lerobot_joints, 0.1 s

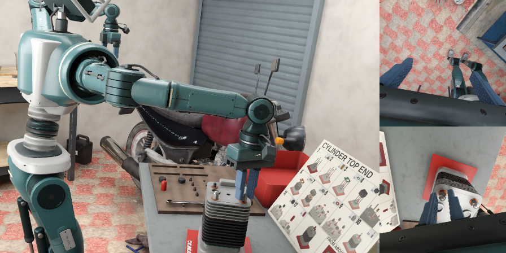R joints 66 103 -71 70 -83 87 -116, 252 -710 205, 0 0 -100, -99 10 0, 20. L joints -9 120 26 112 123 -92 32, 356 348 371, 0 0 -100, 0 -100 0, 110. Torso joints 484. Base. Camera -396 -1345 592, 57 78 -26, 82 -56 12
{"right_j1.pos": 66.2, "right_j2.pos": 102.7, "right_j3.pos": -71.4, "right_j4.pos": 70.1, "right_j5.pos": -83.3, "right_j6.pos": 87.2, "right_j7.pos": -116.0, "right_grip.pos": 18, "left_j1.pos": -9.1, "left_j2.pos": 120.1, "left_j3.pos": 26.4, "left_j4.pos": 111.9, "left_j5.pos": 123.3, "left_j6.pos": -92.1, "left_j7.pos": 32.1, "left_grip.pos": 100, "t1.pos": 483.8, "forward.pos": 0.0, "left.pos": 0.0, "turn_left.pos": 0.0}

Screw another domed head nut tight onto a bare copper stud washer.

{"right_j1.pos": 68.3, "right_j2.pos": 102.9, "right_j3.pos": -72.8, "right_j4.pos": 70.6, "right_j5.pos": -84.1, "right_j6.pos": 87.4, "right_j7.pos": -143.4, "right_grip.pos": 18, "left_j1.pos": -9.0, "left_j2.pos": 120.1, "left_j3.pos": 26.4, "left_j4.pos": 111.9, "left_j5.pos": 123.3, "left_j6.pos": -92.1, "left_j7.pos": 32.1, "left_grip.pos": 100, "t1.pos": 483.6, "forward.pos": -0.1, "left.pos": -0.1, "turn_left.pos": 0.0}
